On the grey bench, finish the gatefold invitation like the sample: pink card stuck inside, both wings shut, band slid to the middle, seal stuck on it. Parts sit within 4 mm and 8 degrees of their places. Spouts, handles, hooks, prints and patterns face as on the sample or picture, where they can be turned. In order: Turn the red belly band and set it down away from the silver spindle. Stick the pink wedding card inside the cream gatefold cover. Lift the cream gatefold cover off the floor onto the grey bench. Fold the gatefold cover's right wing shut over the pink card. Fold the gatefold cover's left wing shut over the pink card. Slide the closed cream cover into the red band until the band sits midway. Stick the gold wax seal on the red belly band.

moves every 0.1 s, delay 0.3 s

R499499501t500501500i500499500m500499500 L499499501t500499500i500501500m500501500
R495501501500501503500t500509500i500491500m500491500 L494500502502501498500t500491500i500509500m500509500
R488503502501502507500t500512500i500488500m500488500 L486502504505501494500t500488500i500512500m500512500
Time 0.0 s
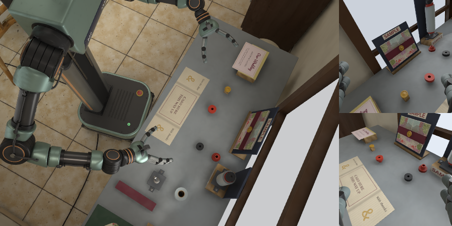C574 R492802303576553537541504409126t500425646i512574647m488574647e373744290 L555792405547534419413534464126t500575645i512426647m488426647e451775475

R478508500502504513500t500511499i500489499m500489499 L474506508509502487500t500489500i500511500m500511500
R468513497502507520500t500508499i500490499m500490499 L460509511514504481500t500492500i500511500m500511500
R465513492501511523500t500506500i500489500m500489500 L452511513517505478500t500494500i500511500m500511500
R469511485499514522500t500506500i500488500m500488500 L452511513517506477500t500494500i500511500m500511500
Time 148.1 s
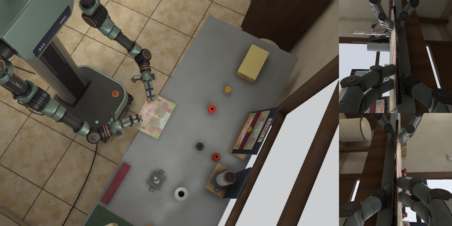C574 R462857345593507536507400503000t500492644i512509646m488509646e354802353 L477857372521508403499600508000t500510644i512493646m488493646e410802458

Rt500516491i500486494m500487494 Lt500483492i500513494m500514494
Rt500515493i500487495m500488495 Lt500484493i500512495m500513495
Rt500514493m500489495 Lt500485493m500512495
R504499510t500512495i500489496m500490497 L495498491i500511495
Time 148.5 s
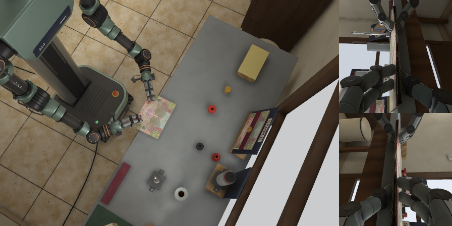C574 R462857345593507536507400503000t500492644i512509646m488509646e354802353 L477857372521508403499600508000t500510644i512493646m488493646e410802458

R504499509 Lt500486494i500511496
Rm500490496 Lm500511496
hold
Li500511495
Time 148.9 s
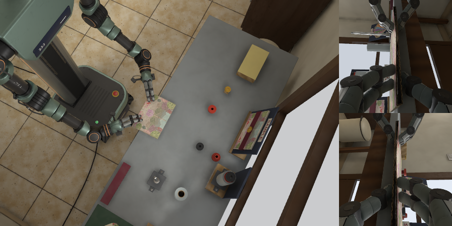C574 R463857346593507537507400503000t500492645i512509646m488509646e354802353 L476857371521508402499600508001t500511645i512493646m488493646e410802458

Lt500486494
Rt500515492i500487494m500489495 Lt500484492i500512494m500513494
Rt500519490i500484493m500486494 Lt500480490i500515493m500515493
R500499502 L498499498m500516493
R500499501 L499499499
Rm500485493 L499499500
R500499500 Li500516492
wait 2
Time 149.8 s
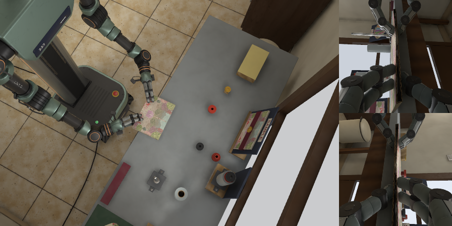C574 R463857346593507537507400502000t500492645i512509646m488509646e355802353 L476857371520507402499600507000t500511645i512493646m488493646e410802457

hold
Rt500510495i500492497m500492497
Rt500501500i500499500m500499500
Rt500499500i500501500m500501500
Rt500498500i500503500m500503500
Rt500497500i500504500m500504500
Rt500493500i500506500m500506500
R499499501t500493500i500505500
Rm500503500
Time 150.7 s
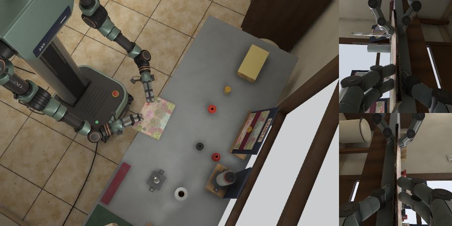C574 R463857346593507537507400503005t500490645i512511647m488512646e355802353 L476857370520507402499600507000t500511645i512493646m488493646e410802457

hold
hold
hold
hold
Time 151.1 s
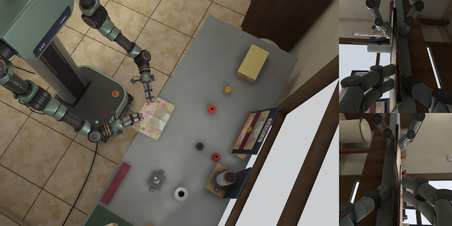C574 R463857346593507537507400503016t500483645i512516647m488516646e355802353 L476857370520507402499600507000t500511645i512493646m488493646e410802457

R499499499
R499499498500499500500
R498499494500498500500
R497500489500497500500
R496500487500497500500
R496500488500497500500
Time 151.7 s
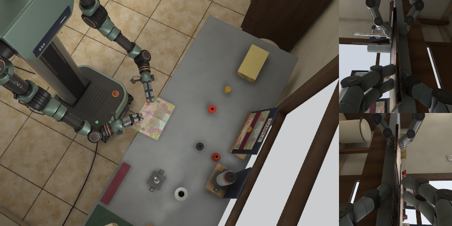C574 R463857346592507537507400502017t500482645i512517647m488517646e355802353 L476857370520507402499600507000t500511645i512493646m488493646e410802457

R497500493
R499499497
hold
hold
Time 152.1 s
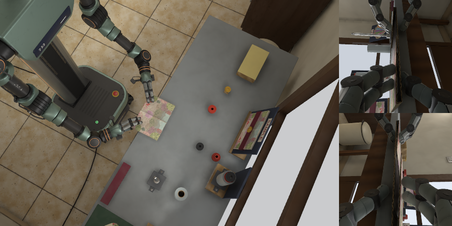C574 R462858341591507541507400503017t500482645i512517647m488517646e357802347 L476857370520507402499600507000t500511645i512493646m488493646e410802457

hold
Rt500504500i500495500m500496500
R498499501
Rt500504500i500495500m500495500
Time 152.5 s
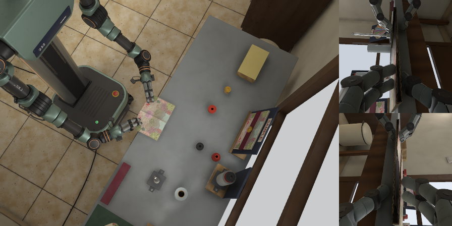C574 R462858340591507542507400503017t500482645i512517647m488517646e357801347 L476857370520507402499600507000t500511645i512493646m488493646e410802457

R498499500500501500500t500504500i500495500m500495500
R498498500t500504500i500495500m500495500
R497499500500501500500t500504501i500499500m500499500
Rt500504500m500501499
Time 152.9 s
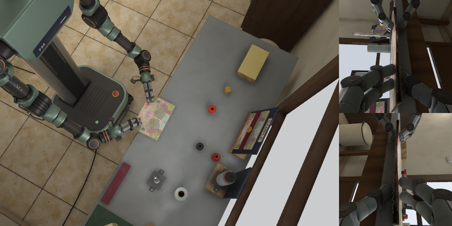C574 R461858340591507542507400503009t500486645i512512647m488513647e357802347 L476857370520507402499600507000t500511645i512493646m488493646e410802457

R498499500500501500500t500505500
Rt500504498i500494498m500495498
Rt500511494i500487495m500488496
Rt500518490i500482492m500482494
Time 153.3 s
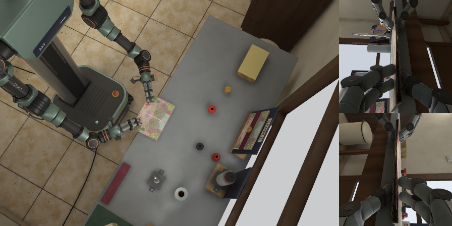C574 R461857340591507540507400503004t500491646i512512648m488512647e355802348 L476857370520507402499600507000t500511645i512493646m488493646e410802457

R499499500t500520488i500482491m500483493
Rt500520489i500483492
hold
Lt500485493i500512494m500512494
Lt500495498i500504498m500504498
Lt500501500i500499500m500499500
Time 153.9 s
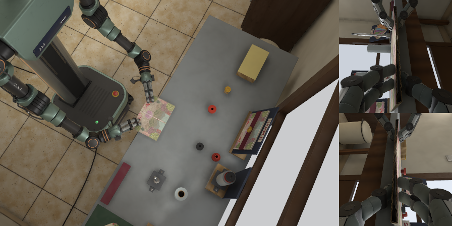C574 R461857340591507540507400503000t500492645i512509647m488510646e355802348 L476857370520507402499600507001t500511645i512493646m488493646e410802457

Lt500502500i500498500m500498500
Lt500503500i500497500m500497500
Lt500504500i500496500m500496500
Lt500506500i500493500m500493500
Lt500503500i500494500
hold
Lm500498500
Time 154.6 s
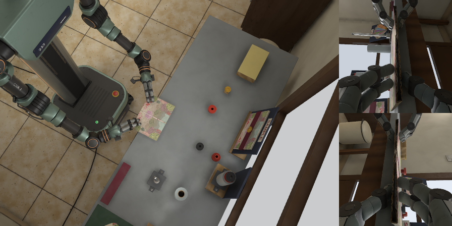C574 R461857340591507540507400503000t500492645i512509647m488510646e355802348 L476857370520507402499600507008t500515645i512490646m488489647e410802457

Li500499500
Li500499500
hold
L498500499500499500500
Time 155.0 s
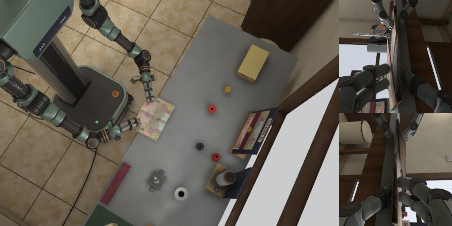C574 R461857340591507540507400503000t500492645i512509647m488510646e355802348 L476857370520507402499600507017t500518645i512484646m488484647e410802457

L497500498500498500500
L497500498500497500500
L498500499
L498500500
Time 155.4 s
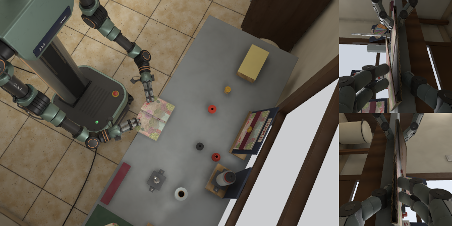C574 R461857340591507540507400503000t500492645i512509647m488510646e355802348 L476857370521507402499600507018t500518645i512483646m488483647e410802457

hold
hold
hold
L497499503t500504500i500496500m500495500
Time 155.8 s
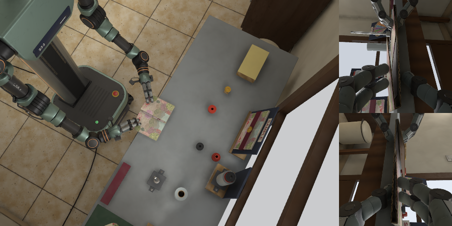C574 R461857340591507540507400503000t500492645i512509647m488510646e355802348 L475857369523507403498600507018t500518645i512483646m488483647e408803457

L495499506t500507500i500493500m500493500
L492497512
L488495515
L484494516499499502500
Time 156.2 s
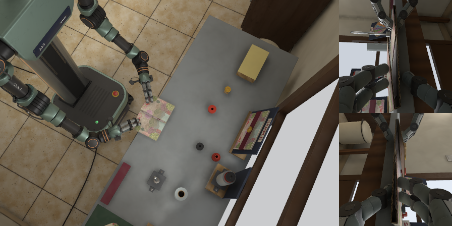C574 R461857340591507540507400502000t500492645i512509647m488510646e355802348 L474858370523507403498600507019t500519645i512482646m488482647e407803457

L483491513499498504500
L484489507499497508500
L487488499498496512500
L490488494498495515500
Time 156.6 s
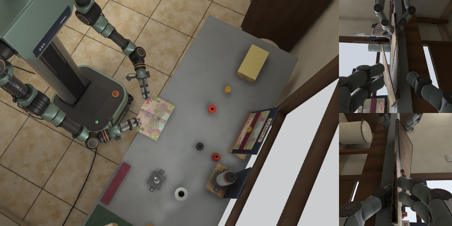C574 R461857340591507540507400503000t500492645i512509647m488510646e355802348 L470856376524507403497600507031t500525645i512476647m488477647e401803462

L492488491498495516500
L493488491498495515500
L494489492498496514500
L495491494498497511500
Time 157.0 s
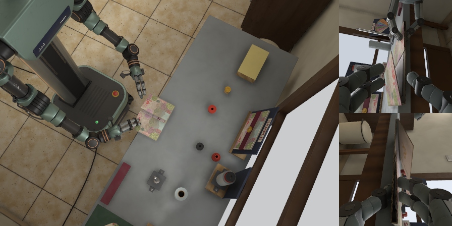C574 R461857340591507540507400503000t500492645i512509647m488510646e355802348 L464852376528510405480598505032t500525645i512476647m488476647e390802465

L497494496499498507500
L499497499
hold
hold
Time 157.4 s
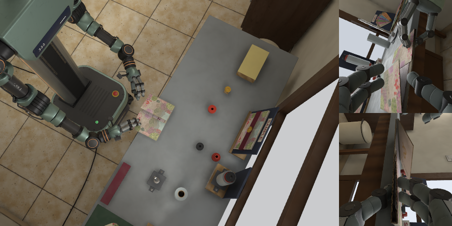C574 R461857340591507540507400502000t500492645i512509647m488510646e355802348 L462847373531514406460592500032t500525645i512476647m488476647e384800462

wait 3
L499500501
hold
hold
L499499500
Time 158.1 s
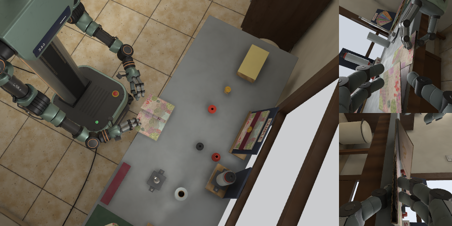C574 R461857340591507540507400502000t500492645i512509647m488510646e355802348 L462847372532515406458591500032t500525645i512476647m488476647e383800462

Lt500496500i500504500m500504500
L502501496500500498500t500495499i500504499m500504499
L505503491501501496500t500497500i500503500m500503500
L508503486501501495500t500494498i500504499m500505499
L509504484501501495500t500488496i500509497m500509497
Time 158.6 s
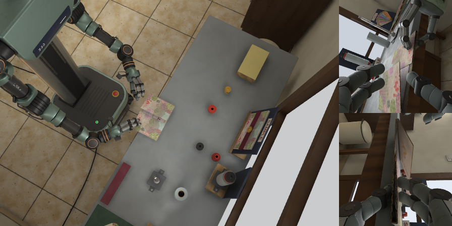C574 R461857340591507540507400502000t500492645i512509647m488510646e355802348 L462847372532515406458591500028t500523645i512478646m488478647e383800462

L508503484501501497500t500501501i500500501m500499501
L506500486t500505502m500496501
L506497489i500496502
L506495492
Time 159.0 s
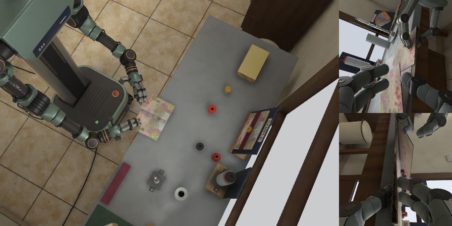C574 R461857340591507540507400502000t500492645i512509647m488510646e355802348 L465849366531514406464593502012t500514643i512484645m488485645e388801457

L507494496
L508492498
L507493499
L505495499
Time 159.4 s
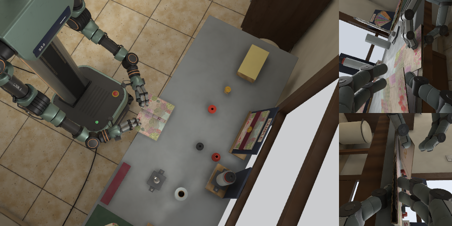C574 R461857340591507540507400502000t500492645i512509647m488510646e355802348 L468848361531514406464593502023t500521645i512481647m488480646e391801453

hold
hold
hold
Rt500525484i500479489m500480490 L499500501t500495500i500505500m500505500
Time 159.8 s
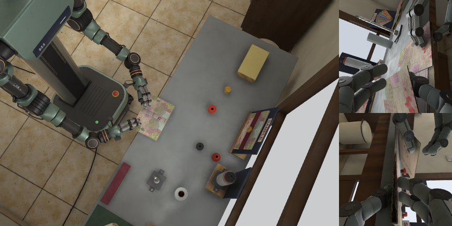C574 R461857340591507540507400502000t500492645i512509647m488510646e355802348 L471846360531514406464593502023t500521645i512481647m488480646e393802453

Rt500526483i500477488m500479490 L499501501
L499502502t500495500i500506500
Rt500526483 L499502502500500499500t500495500i500506500m500505500
L498503502t500495500i500506500m500505500
L498503502t500495500i500506500m500505500
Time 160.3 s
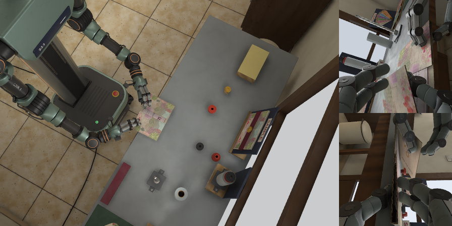C574 R461857340591507540507400502000t500492645i512509647m488510646e355802348 L471846360531514406464593502016t500517645i512484647m488483646e393802453

L498503502t500495500i500506500m500505500
L498503501500500499500t500495500i500506500m500505500
L498503501t500501500i500501499m500505500
L498502502t500501500i500501499m500505500
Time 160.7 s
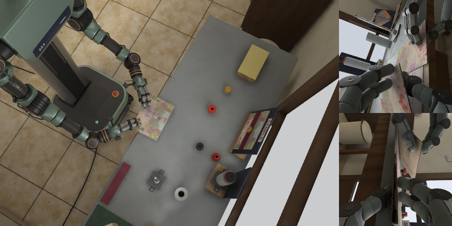C574 R461857340591507540507400502000t500492645i512509647m488510646e355802348 L470848361531514406465594502004t500511645i512491647m488489647e393802453

L499501502t500488495i500510496m500507497
L499501501501501499500t500476488i500518492m500514493
L499502500502501496500t500470482i500523488m500521488
L499503500502501495500
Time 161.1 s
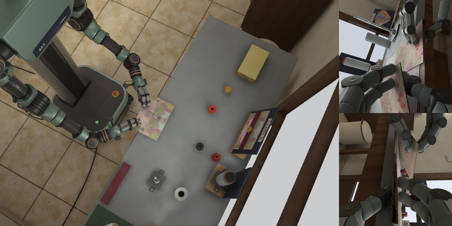C574 R461857340591507540507400502000t500492645i512509647m488510646e355802348 L470849361531514406466594502001t500511646i512493647m488493647e393802453

L499502500501501497500i500523488
hold
hold
L499500500500500499500
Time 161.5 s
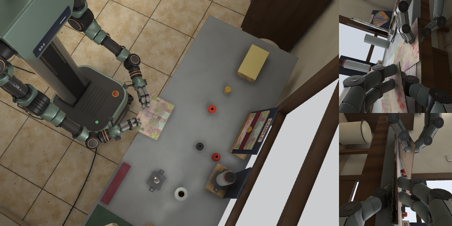C574 R461857340591507540507400502000t500492645i512509647m488510646e355802348 L470851361531514406471595505000t500508645i512495646m488494646e394802453

L498500499501501498500
L498500498501501498500
L497500497501500498500
L497500496500500498500
L497501496500501498500
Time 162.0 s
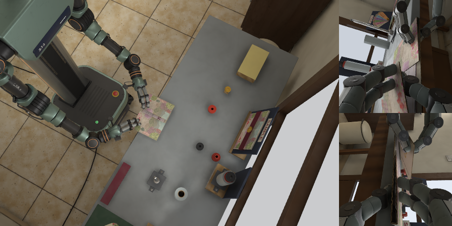C574 R460857340591507540507400503000t500492645i512509646m488510646e355802348 L470851361530514406472596505000t500508645i512495646m488494646e394802453

L497500495501501498500
L497500495501501497500
L497500495
L497500495500501498500
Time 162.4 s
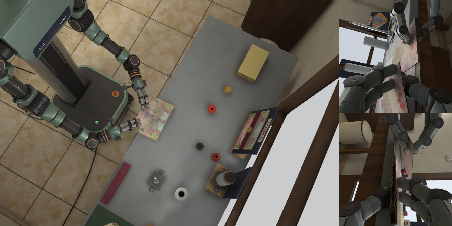C574 R460857339591507540507400503000t500492645i512508646m488509646e355802348 L469851360530514406475597506000t500508645i512495646m488494646e394802452

L497500495
hold
Ri500480490m500479490
hold
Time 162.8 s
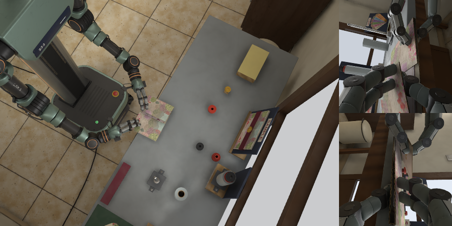C574 R460858339592507540507400503000t500492645i512508646m488509646e355802347 L468852359530514406478597508000t500508645i512495646m488494646e394802451

hold
L498499496
L497499495
hold
hold
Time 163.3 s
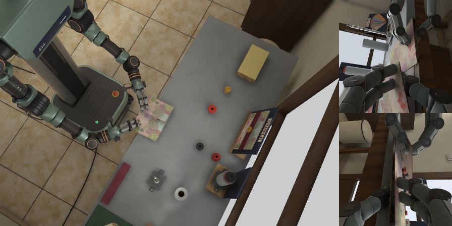C574 R460858339592507539507400503000t500492645i512508646m488509646e354802347 L468852358530515406479597508000t500508645i512495646m488494646e394802451

hold
hold
L499499499499500500500
L500498501499500502500
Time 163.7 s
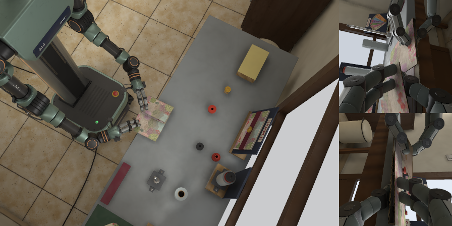C574 R460858339592507539507400503000t500492645i512508646m488509646e354802347 L468852358530515406478597508000t500508645i512495646m488494646e394802451

L502498504498500503500
L503498506498499504500
L502498506499499504500
L501498506499500503500
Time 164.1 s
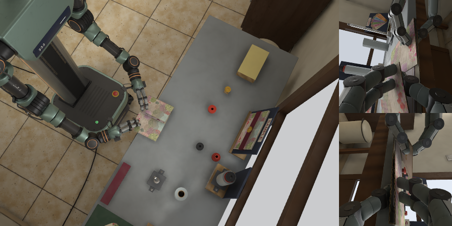C574 R460857339592507540507400503000t500492645i512508646m488509646e354802347 L468851359530514406476597507000t500508645i512495646m488494646e394802451

L501499504
hold
hold
hold
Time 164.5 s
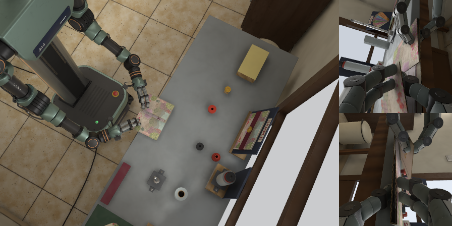C574 R460857340591507540507400502000t500492645i512508646m488509646e355802348 L470851361530514406471596505000t500508645i512495646m488494646e394802453

hold
hold
hold
hold
